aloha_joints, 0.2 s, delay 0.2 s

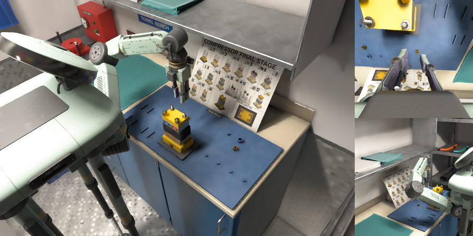R joints -57 118 53 116 -133 -106 102, 530 -78 201, -1 0 -100, -6 100 0, 30. Torso joints 617. Base. Camera -50 -705 912, 47 54 -70, 69 -72 -9
[-0.994, 2.066, 0.921, 2.018, -2.329, -1.853, 1.780, 0.25, 0.617, 0.000, 0.000, 0.000]

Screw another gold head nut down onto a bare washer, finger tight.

[-1.022, 2.015, 1.033, 2.095, -2.230, -1.758, 1.265, 0.28, 0.618, 0.000, 0.000, 0.000]
